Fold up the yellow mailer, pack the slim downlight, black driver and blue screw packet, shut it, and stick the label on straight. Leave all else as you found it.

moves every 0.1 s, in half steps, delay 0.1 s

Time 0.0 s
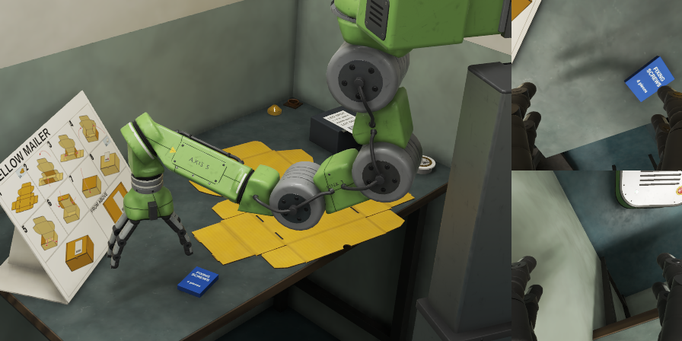C530 R662735654500600500405500468126t518426647i518574647m482574647r482426647e641688582 L455735587500600500595500532126t518574647i518426647m482426647r482574647e526685560

R502500498 L502498498
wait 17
R493496509504492498500 L502498502500504500500t500499500i500501500m500501500r500499500
R450484564517456487500t500506500i500494500m500494500r500506500 L515496517500522500500t500494500i500506500m500506500r500494500
R401470624534416475500t500512500i500489500m500489500r500511500 L527496534500542498500t500488500i500512500m500512500r500488500
R355454648547398472500t500511500i500489500m500489500r500511500 L534494545502552498500t500489500i500512500m500512500r500488500
R331444642553400472500t500509499i500490499m500490499r500511499 L534494547502554498500t500491500i500511500m500511500r500489500
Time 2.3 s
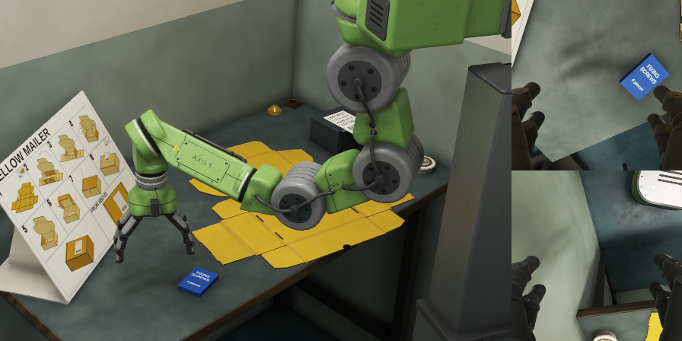C530 R652732667507599512419513442119t518432647i518567647m482567647r482433647e641690585 L458735590500600500598500518119t518567647i518433647m482433647r482567647e527685561

R323434620558408475500t500506500i500489500m500489500r500511500 L534494545502554498500t500494500i500511500m500511500r500489500
R327428600560416475500t500505500i500489500m500489500r500511500 L534494545502556496500t500495500i500511500m500511500r500489500
R347420579563426471500t500506500i500488500m500488500r500512500 L534492543502556496500t500495500i500511500m500511500r500489500
R372414567565434467500t500507500i500489498m500489498r500511498 L534492543502554496500t500493500i500511497m500511497r500489497
R407410560567444462500t500508500i500489493m500489493r500511493 L534494545502554498500t500492500i500511493m500511493r500489493
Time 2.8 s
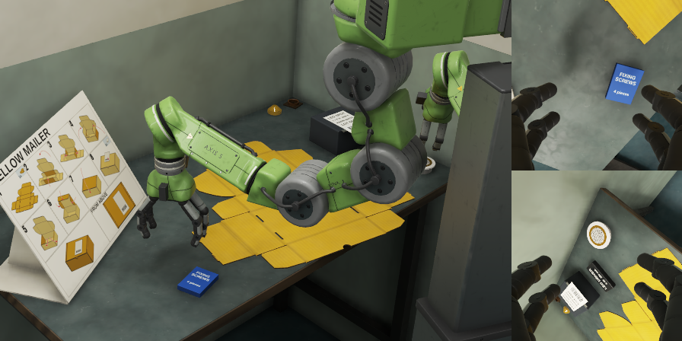C530 R609715699503579562489561422090t518444647i518550647m482550647r482450647e637692594 L466733602502600500595498469090t518556647i518450647m482450647r482550647e530685563

R437406557570454456500t500508500i500488487m500488487r500512487 L534494545502554498500t500491500i500512487m500512487r500488487
R470400552571462448500t500508497i500488486m500488486r500511486e501506492 L536492545502554498500t500491497i500511487m500511487r500489487e501508514
R492398547571468440500t500509493i500496493m500496493r500504493 L536492545502554496500t500491493i500504493m500504493r500496493
R509396539572474430500t500509491i500497496m500497496r500503496 L534494545504554496500t500492490i500503496m500503496r500497496
R517398534571478424500t500510487 L534492545504554496500t500490487
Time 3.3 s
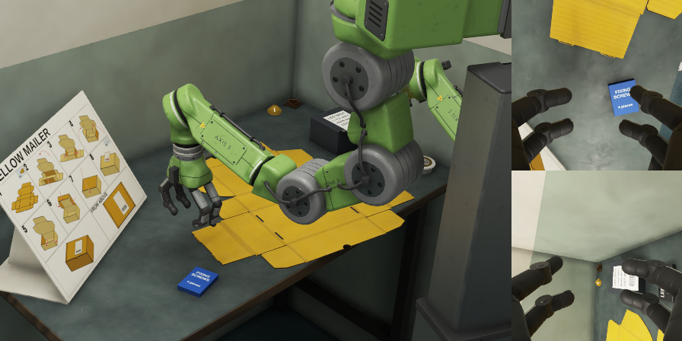C530 R594690714496532595546585473059t518458644i518532632m482532632r482468632e636694593 L475732614504600500569497428058t518541644i518468633m482468633r482532633e530686567

R518408526565480417500t500509495i500496498m500496498r500504498 L534492545504554498500t500491495i500504498m500504498r500496498
R512420519559482415500t500508501i500488495m500488495r500512495 L534492545504554498500t500492501i500512495m500512495r500488495
R505438514553482414500t500497503i500500499m500500499r500500499 L534494543504552498500t500503503i500500499m500500499r500500499
R499454510545482418500t500500495i500503501m500503501r500497501 L533494539504548498500t500501496i500497501m500497501r500503501
R502472504529488442500t500499495 L522496526504532498500t500501495
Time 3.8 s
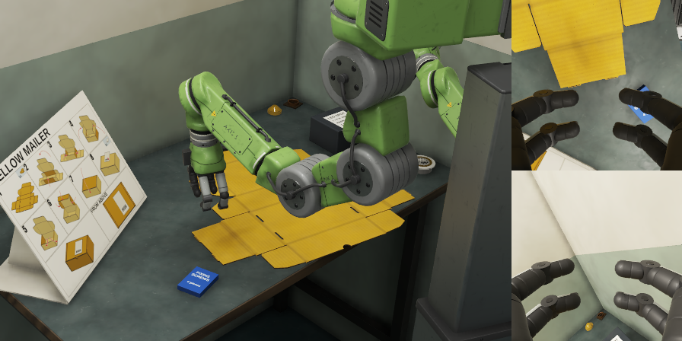C530 R596667721482486597592533522039t518470637i518525628m482525628r482475628e638695592 L483730626506600500527499404039t518530637i518475628m482475628r482525628e531686571

R504484500514496475500 L509496511502514498500
Rt500500498 Lt500500498
Lt500500499
hold
hold
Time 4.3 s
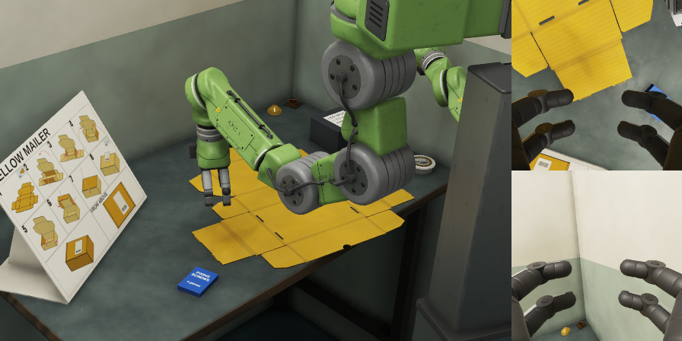C530 R595663722473479594596505529046t518469631i518530631m482530631r482469631e639689592 L486730630507600501513500401046t518531631i518470631m482470631r482530631e530685573

R504498496
L502498496
R504498496
hold
L502498498
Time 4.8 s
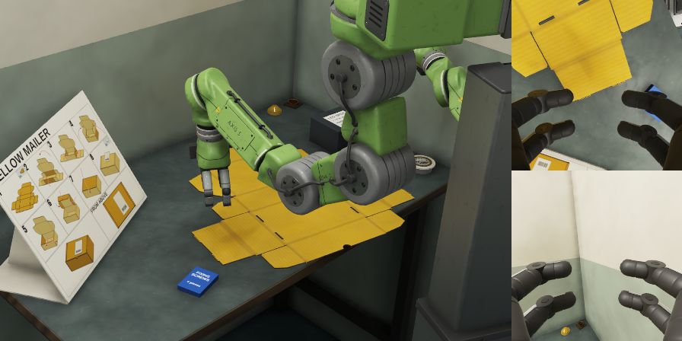C530 R596663722473479594596505529046t518469630i518530631m482530631r482469631e639689591 L486730630507600501513500401046t518531631i518470631m482470631r482530631e531685572

hold
hold
hold
Re500486500 Le500502502
hold
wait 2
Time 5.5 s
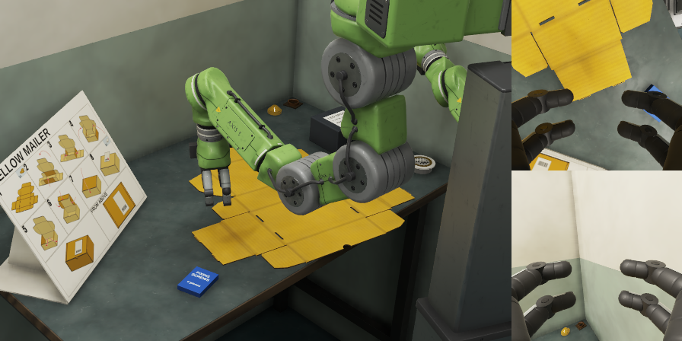C530 R596663722473479594596505529046t518469630i518530631m482530631r482469631e639687591 L486730630507600501513500401046t518531631i518470631m482470631r482530631e531685572

hold
hold
R500498498502498494500 L504498502500504500500
R492496501513490463500 L515496517502522500500
R481496506524482432500e501472516 L527494534504542498500e499498508
R475502508525476418500e498494528 L534492543504552498500e498502524
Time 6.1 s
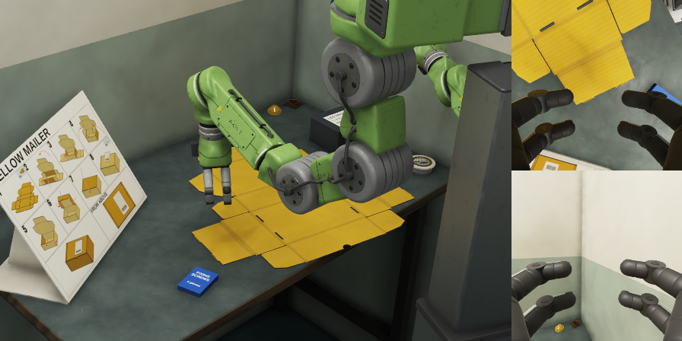C530 R594662722466478591594488532046t518469630i518531631m482531631r482469631e639684591 L488730632507600501503501400046t518531631i518470631m482470631r482530631e531686573

R467516509522472406500 L534494545504554498500
R465530509518468403500 L534492547506554499500
R464538499515466413500 L534494545506554499500
R463542485513462421500 L534492543506554499500
R464546475511460423500 L534492543506554499500
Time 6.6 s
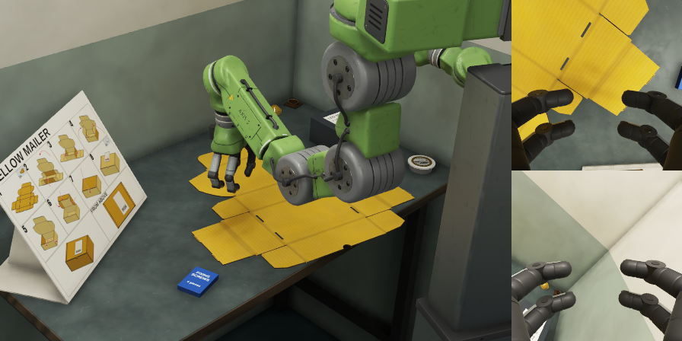C530 R584669723434501576550425544046t518469630i518531631m482531631r482469631e639681599 L497728645509600501456505411046t518531631i518470631m482470631r482530631e530686580

R467558463508456424500 L534492545506554497500
R472568455506454424500 L534494545506554497500
R480580446504450424500 L532492545508554499500
R489592435503446422500 L534492543508554499500
R507600422499442422500 L534492543508554499500
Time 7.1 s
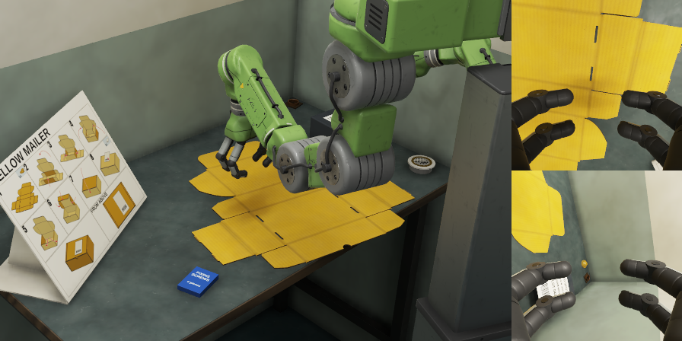C530 R577689712425546548474413542046t518469630i518531631m482531631r482469631e638677607 L505727657511599501419510443046t518531631i518470631m482470631r482530631e530684588

R523604416497440421500e489474513 L534492543508554499500
R544606409495436419500 L534492545508554499500
R562602405491434419500 L533492541508550499500
R584592407487432419500 L520496524506532499500
R592574413484434424500
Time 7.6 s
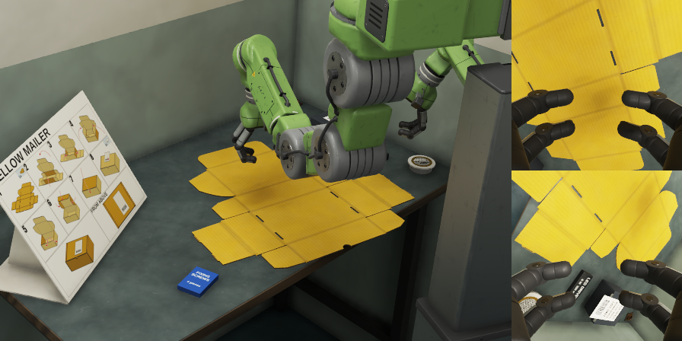C530 R589717689459590512410458511046t518469630i518531631m482531631r482469631e635673608 L514725668513599501402513486046t518531631i518470631m482470631r482530631e531682596

R563542443488456451500
R524516474494480479500
L500498498
hold
hold
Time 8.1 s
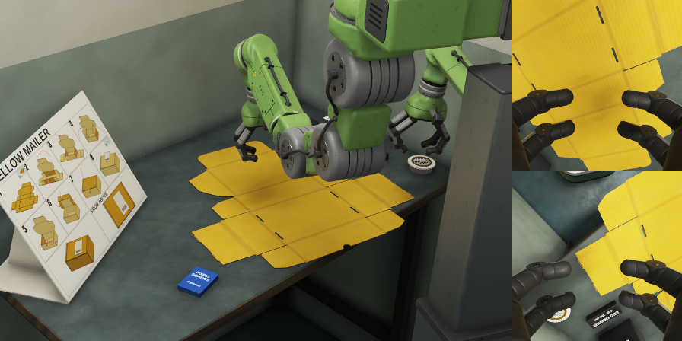C530 R600725679486599499402486488046t518469630i518531631m482531631r482469631e634672607 L514725668514599502402514488046t518531631i518470631m482470631r482530631e531683597

hold
R498500496
R496500496
hold
hold
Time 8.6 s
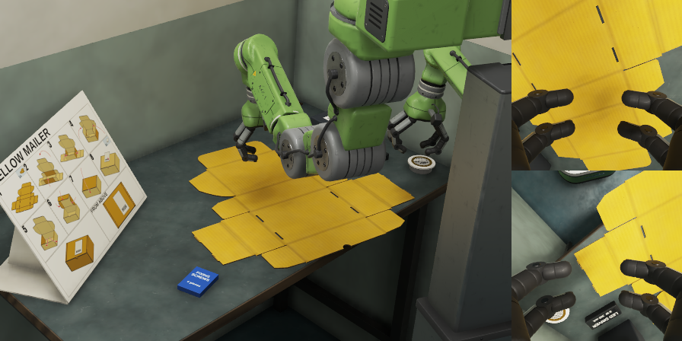C530 R600725679486599498402486488046t518469630i518531631m482531631r482469631e634672607 L514725668514599502402514488046t518531631i518470631m482470631r482530631e531683597

hold
B498498504
B494491515
B487481531
B481471547
L510492495 B475462559
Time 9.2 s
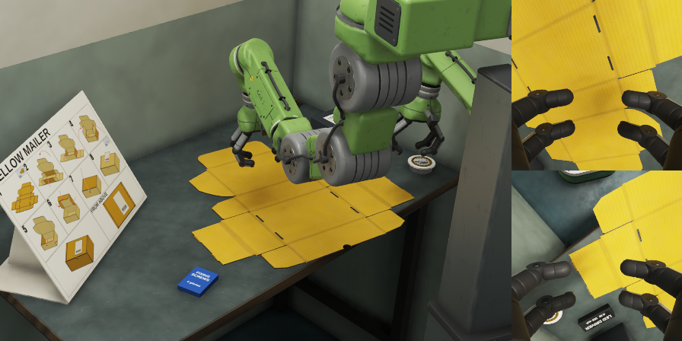C530 R596726677486599497403486480046t518469630i518531631m482531631r482469631e637672607 L512726659514599503403514480046t518531631i518470631m482470631r482530631e536683589

B472456568
B471454573
B471454574
B473457569
B476462561
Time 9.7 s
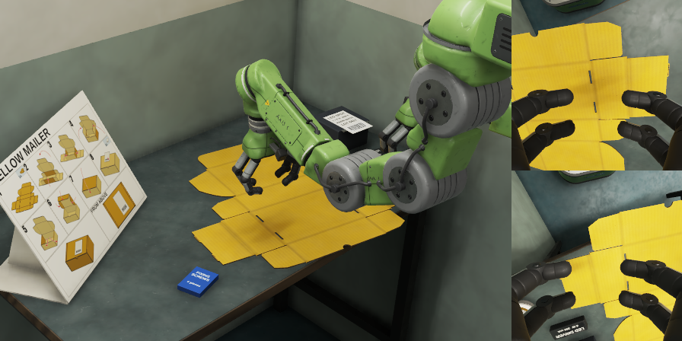C530 R593725667487599494410485458046t518469630i518531631m482531631r482469631e646672609 L515725631512599506410514459046t518531631i518470631m482470631r482530631e551682571

B481471548
B486480533
B493490516
R496498496
hold
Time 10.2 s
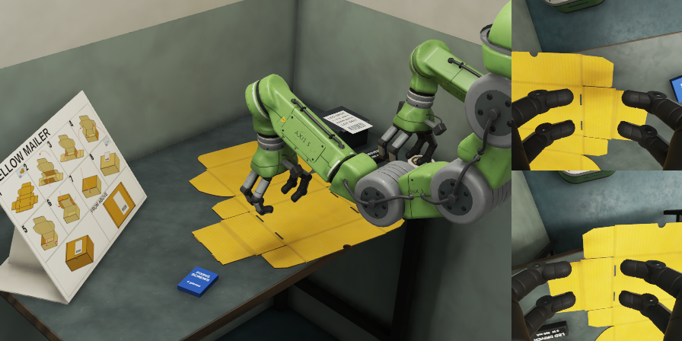C530 R592725663488599492416485447046t518469630i518531631m482531631r482469631e652672612 L519725617511599508416514448046t518531631i518470631m482470631r482530631e564682560

hold
hold
hold
hold
hold
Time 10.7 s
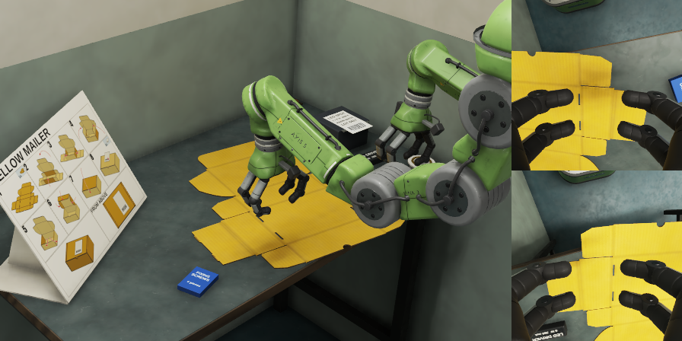C530 R591725662488599492416486447046t518469630i518531631m482531631r482469631e652672612 L518725617512599507416514448046t518531631i518470631m482470631r482530631e564683559

hold
hold
hold
R502502498 L502500498
R502512498e498514502 L502510498e498512502
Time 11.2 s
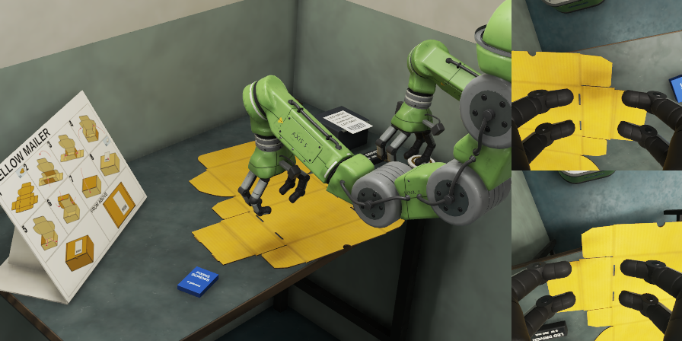C530 R591725663488599492416486447046t518469630i518531631m482531631r482469631e652672612 L518725617512599507416514448046t518531631i518470631m482470631r482530631e564682560

R502528498e498530502 L502528498e498530502
R502544498e498544502 L502544498e498544502
R502554498e500550502 L502554498e500550500
R500554498e500550502 L502554498e500550500
R500548498e498548502 L502550498e500548502
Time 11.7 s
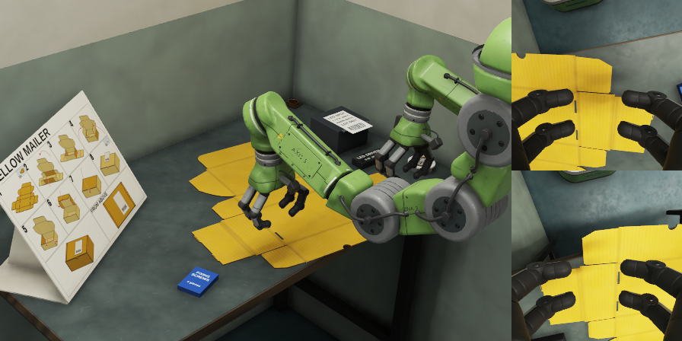C530 R591737662488599492416486447046t518469630i518531631m482531631r482469631e652683612 L518737617512599507416514448046t518531631i518470631m482470631r482530631e564693559

R502544500e498548502 L500546498e498546502
R502540498e498546502 L502540498e498544502
R502528498e498538502 L502528498e498538504
R500512498
hold
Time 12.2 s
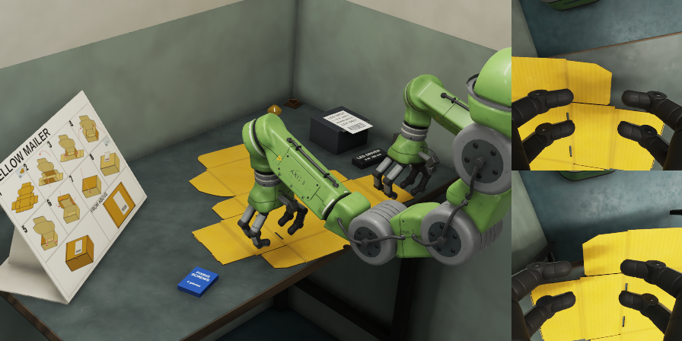C530 R591746662488599492416486447046t518469630i518531631m482531631r482469631e652692612 L518746617512599507416514448046t518531631i518470631m482470631r482530631e564702559

hold
hold
hold
R500528498 L502528500
R498556496 L504556498
R498570496 L506570499
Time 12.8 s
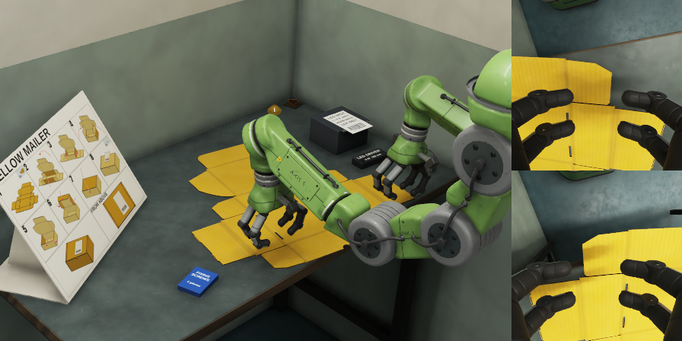C530 R591747662488599492416486447046t518469630i518531631m482531631r482469631e652693612 L518747617512599507416514448046t518531631i518470631m482470631r482530631e564704559

R498564498502500500500 L504564498
R500548496 L504552498
R500530496 L502538498
R502512498 L502520498
hold
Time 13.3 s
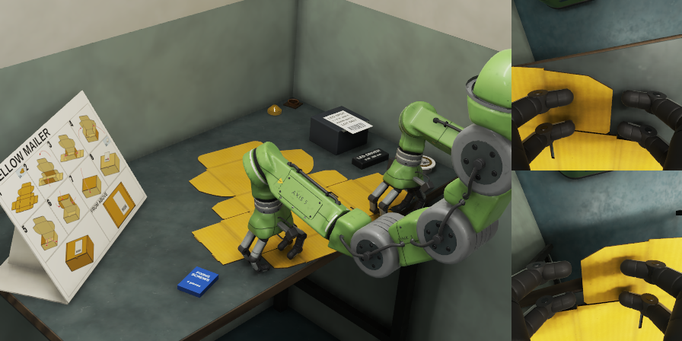C530 R590762662488599493416486447046t518469630i518531631m482531631r482469631e652699611 L518762617512599507416514448045t518530630i518470631m482470631r482530630e565708558

R500504500 Lr500502501
hold
Rr500498501 Lr500503502
R496500498r500498502 L508504501t500502502
R490498495 L512498503
R487498491 L517498507t500501502r500503502
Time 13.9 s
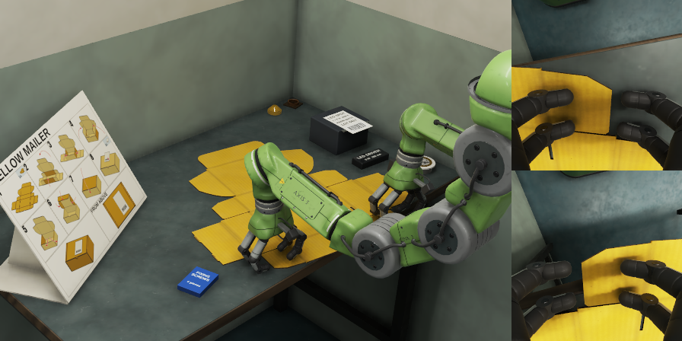C530 R590762662488599493416486447046t518469630i518531631m482531631r482469630e652699611 L518762617510599507416513448046t518531630i518470631m482470631r482530630e566708558

R487500489 L519500508
R493500487 L516502501
R503502488 L517502491500498498500t500499501
R522502482498492500500 L537502467500492498500r500499500
R536500475498486500500 L561504441500484498500t500498500r500499500
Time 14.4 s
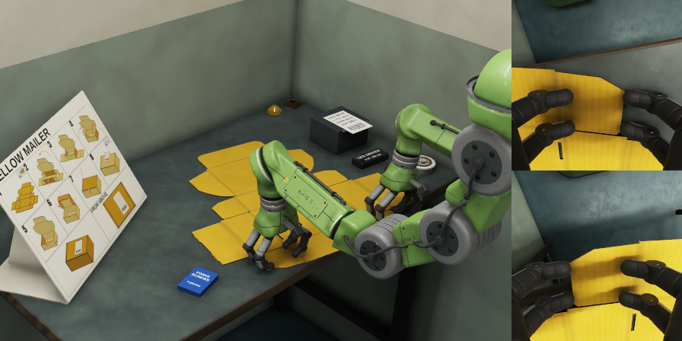C530 R588762660488599493416486447047t518468630i518531631m482531631r482468631e652699611 L521761618511599507416513447047t518532632i518470631m482470631r482533631e567709558

R545500468500482500500t500501501r500500501 L579504424500482498500r500498500
R547500464500480502500 L585502421500480498500
R545500464498480500500t500502500r500501500 L583502425500480498500r500499500
R541500467498482500500r500502500 L576502430500482498500t500500499
R526500480500488500500t500500499 L548502456498488498500
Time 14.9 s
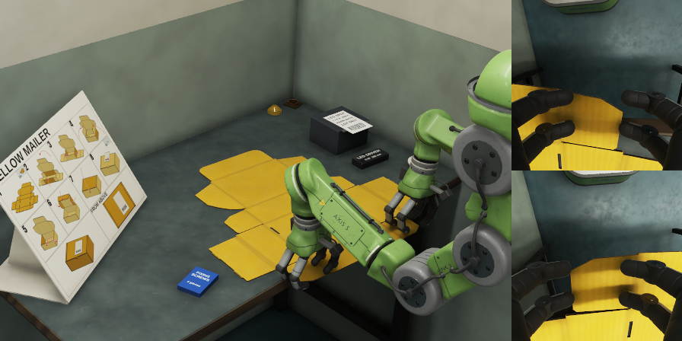C530 R599762652489599491425486435046t518469631i518531631m482531631r482468632e660700603 L539762601509599510425513435045t518531632i518470631m482470631r482532631e585716540

Rr500502499 L520500482
Rt500499500r500502499 L504500498r500498499
hold
hold
Rr500502499
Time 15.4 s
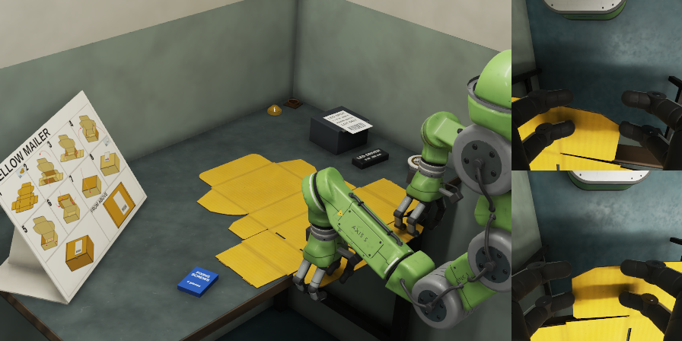C530 R602762650490599491429486431046t518469630i518531631m482531631r482468631e662700601 L545762595510599509429513431046t518531631i518470631m482470631r482532631e590717534

R502496498 L500496498
R499478514r500503499 L484476505502502500500r500497499
R495454536504502502500 L463452513504502502500
R479454558506502504500r500501500 L443454533506502504500r500499500e454486540
R464476569506502504500r500499500 L435476553506502504500r500501500
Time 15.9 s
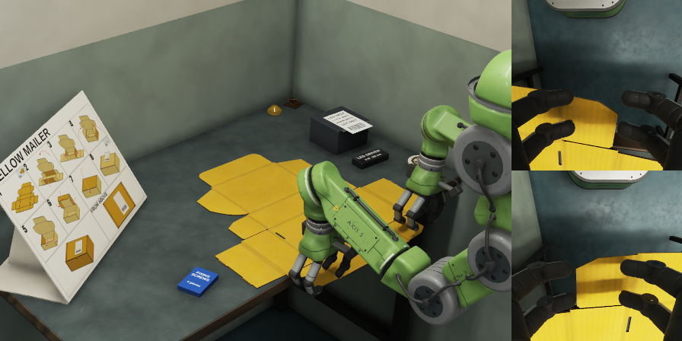C530 R601756655488599492428486432046t518469630i518531631m482531631r482471630e659698604 L540756598509599511428514432046t518531631i518470631m482470631r482529630e585715539

R452492574504504504500 L432494567504504504500
R450496574504504504500 L432498570504504504500
R450498572506502504500 L434498569506502504500
R452498572508502505500 L434496567505502506500
R452498572508502505500 L434496567505502506500
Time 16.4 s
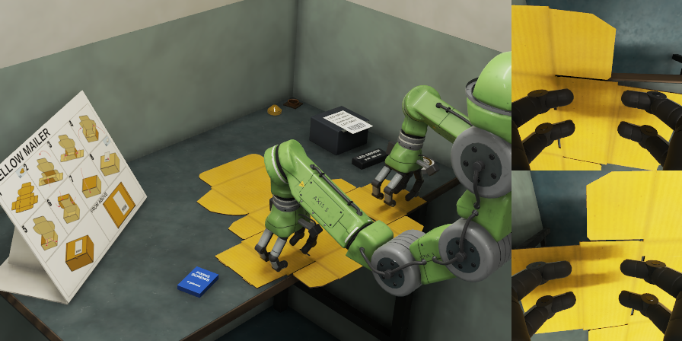C530 R589755672485599495427485433046t518469631i518531631m482531631r482470630e649697617 L524755613507599514426514434046t518531631i518470631m482470631r482530630e573711551

R452498572508504505500 L434498569507502507500
R450498572508504505500 L432500569507502507500
R448500572508504505500 L432502569505502506500
R446508570505502506500 L434508567505502506500
R446518564505502506500 L438518565507502507500
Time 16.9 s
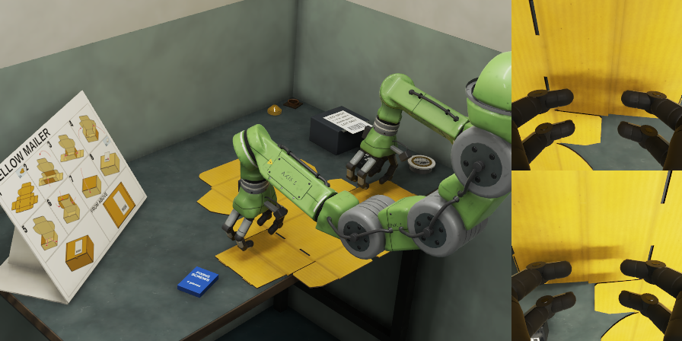C530 R576755691482598500426486434046t518469631i518531631m482531631r482470630e637692632 L506755631504598518424514437046t518531631i518470631m482470631r482531630e558701566

R464528541506502504500 L458528543505502506500
R487534513 L483532515
R507526491 L507524491
R516510479 L516508479
R516502475502498500500 L525502470502496502500
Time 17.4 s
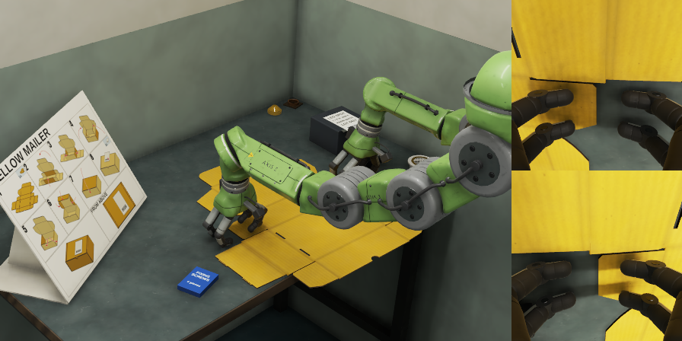C530 R569761701480598502426486434046t518469630i518531631m482531631r482470630e631690640 L497761641501598520423514438045t518531630i518470631m482470631r482531630e551694572

R514502477500494500500 L525502464502494500500
R510502479500494500500 L525504462500492500500
R510502481500494500500t500500501 L525504464500492500500
R508502481500494500500 L523504468t500501501
R507502483 L518502473500496498500
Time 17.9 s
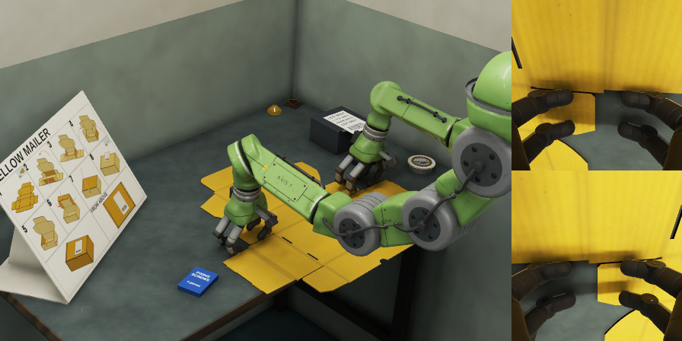C530 R571761696479598502428487431046t518469630i518531631m482531631r482470630e634693635 L503761633499598521426513434045t518530630i518470631m482470631r482531630e558703565

R505502488500498500500 L511502483
L507502491
Lt500501501
R502502498498500502500
Lt500502501
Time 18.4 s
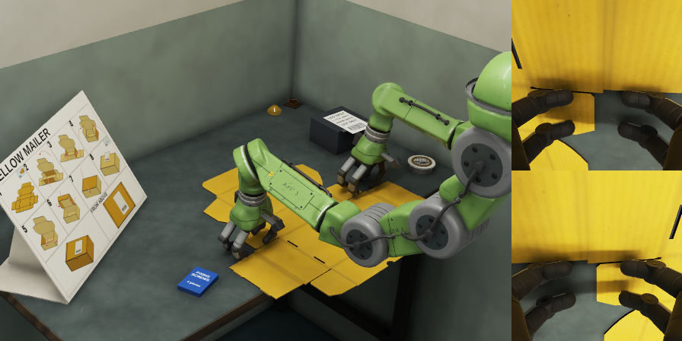C530 R572761694480598502430487430046t518469630i518531631m482531631r482470630e635694634 L505761629499598521427514433045t518530630i518470631m482470631r482531630e561705562

hold
Rt500498501i500501500m500501500r500499500 L502502498
R498482498t500494507i500507507m500507507r500493507 L494484499
R496460496t500486514i500512515m500512515r500488515 L486462503500500500500
R500454472t500481515i500515514m500515514r500485515 L481448506502514502500
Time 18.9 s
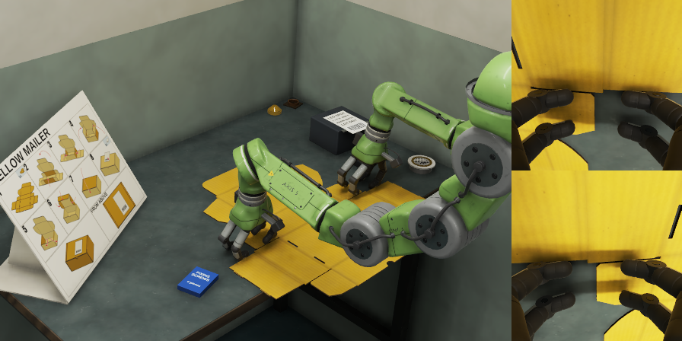C530 R572760694479598501430486430049t518468633i518533632m482533632r482468632e635693634 L505760629499598521427514433046t518531631i518470631m482470631r482531630e560705562

R511470441t500482509i500516509m500516509r500483509 L484450505500534504500t500499500
R519484421504500502500t500484503i500517503m500517503r500483503 L484454505499546506500
R519488415511500507500t500485500i500517501m500517501r500483501 L485454507501548506500
R519490413519502516500t500484499i500518500m500518500r500482500 L485456507501546506500
R521490413526504522500t500489500i500515499m500515499r500485499 L483456507501546506500
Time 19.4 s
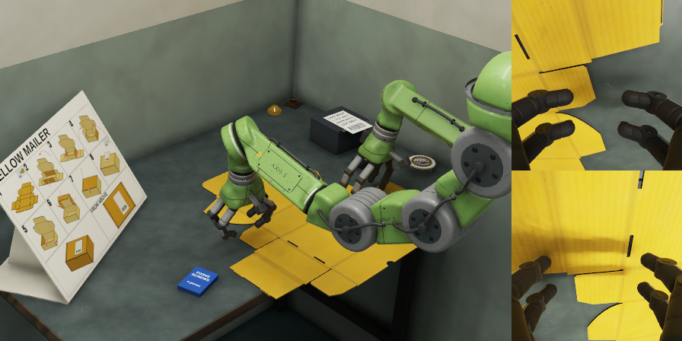C530 R574753680477597506430487429103t518440647i518559647m482559647r482441647e643697621 L500748631502598521411511456046t518531631i518470631m482470631r482531630e555699565

R521490413532504525500t500492500 L483456507499548506500
R521490413534504525500t500495500 L485456507499548506500
R519492413534504527500i500501500m500501500r500499500 L485456507501548506500
R519492415536504527500 L485458507501546506500
R513494415536502527500 L485456507501546506500
